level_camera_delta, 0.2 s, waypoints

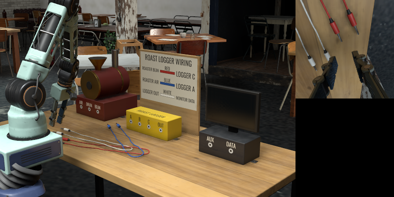R -418 587 1906, -29 94 18, -53 0 -85, 36. Base. Camera 680, 0 25 97, 100 1 0

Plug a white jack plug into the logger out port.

R499500500500500499500 B537518500
